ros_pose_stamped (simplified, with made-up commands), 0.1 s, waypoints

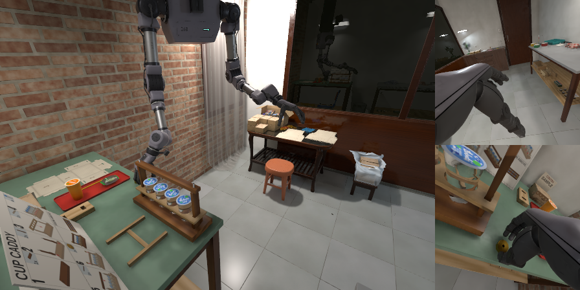R 292 -395 830, 0 0 -100, 26 -96 0, 35, tips 15 21 124, 23 72 125, 5 71 125, -11 40 66, -27 38 59. L 457 353 1050, 44 -22 -87, -75 -62 -23, 96, tips 15 12 123, 26 -105 124, 5 -106 125, -16 -106 122, -40 -102 103. Base. Camera 1192 -435 1380, -82 40 -40, 45 89 -3
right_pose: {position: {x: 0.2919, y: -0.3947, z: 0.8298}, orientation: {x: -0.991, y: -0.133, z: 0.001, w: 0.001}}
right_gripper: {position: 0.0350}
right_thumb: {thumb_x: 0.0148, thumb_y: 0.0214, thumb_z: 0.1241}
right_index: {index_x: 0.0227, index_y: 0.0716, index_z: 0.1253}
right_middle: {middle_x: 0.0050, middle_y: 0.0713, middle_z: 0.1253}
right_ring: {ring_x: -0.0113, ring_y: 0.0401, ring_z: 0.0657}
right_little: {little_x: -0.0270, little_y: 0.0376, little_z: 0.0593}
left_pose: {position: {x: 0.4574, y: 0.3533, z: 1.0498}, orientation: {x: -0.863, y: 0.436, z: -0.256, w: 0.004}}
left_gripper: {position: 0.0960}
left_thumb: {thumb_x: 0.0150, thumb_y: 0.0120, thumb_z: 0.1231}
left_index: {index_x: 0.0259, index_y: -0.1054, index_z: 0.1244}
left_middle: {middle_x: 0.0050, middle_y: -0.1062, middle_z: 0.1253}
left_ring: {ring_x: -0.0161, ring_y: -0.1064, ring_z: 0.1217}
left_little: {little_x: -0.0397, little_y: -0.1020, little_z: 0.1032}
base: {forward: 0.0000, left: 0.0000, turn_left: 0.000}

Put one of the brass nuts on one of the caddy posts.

right_pose: {position: {x: 0.2919, y: -0.3946, z: 0.8197}, orientation: {x: -0.991, y: -0.135, z: -0.002, w: 0.001}}
right_gripper: {position: 0.0180}
right_thumb: {thumb_x: 0.0148, thumb_y: 0.0310, thumb_z: 0.1241}
right_index: {index_x: 0.0220, index_y: 0.0641, index_z: 0.1253}
right_middle: {middle_x: 0.0050, middle_y: 0.0639, middle_z: 0.1252}
right_ring: {ring_x: -0.0115, ring_y: 0.0402, ring_z: 0.0652}
right_little: {little_x: -0.0272, little_y: 0.0376, little_z: 0.0592}
left_pose: {position: {x: 0.4574, y: 0.3531, z: 1.0493}, orientation: {x: -0.863, y: 0.436, z: -0.256, w: 0.004}}
base: {forward: 0.0003, left: 0.0002, turn_left: 0.000}
